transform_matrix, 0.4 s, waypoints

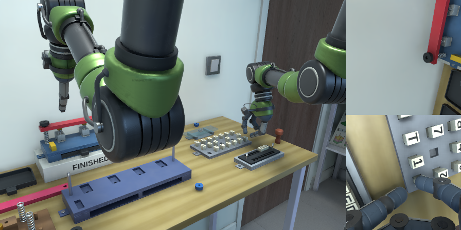R 466 -417 60, 30 -5 -95, 94 -16 31, 0, tips 0 -4 144, 12 21 146, -12 -22 98. L 636 221 302, 83 0 -55, -55 0 -83, 126, tips 0 75 145, 12 -74 147, -12 -74 147. Base. Camera -135 384 471, 77 -55 -34, -58 -82 2
right matrix: 0.164 0.939 0.301 0.466 0.987 -0.155 -0.051 -0.417 -0.001 0.305 -0.952 0.060; gripper: 0.000; thumb: 0.000 -0.004 0.144; index: 0.012 0.021 0.146; middle: -0.012 -0.022 0.098
left matrix: 0.000 -0.551 0.834 0.636 -1.000 0.003 0.001 0.221 -0.003 -0.834 -0.551 0.302; gripper: 0.126; thumb: 0.000 0.075 0.145; index: 0.012 -0.074 0.147; middle: -0.012 -0.074 0.147
base: 0.000 0.000 0.000

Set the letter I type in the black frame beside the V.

right matrix: -0.578 0.803 0.144 0.492 0.815 0.579 0.039 -0.431 -0.053 0.140 -0.989 0.060
left matrix: -0.001 -0.551 0.834 0.636 -1.000 0.003 0.001 0.221 -0.003 -0.834 -0.551 0.302
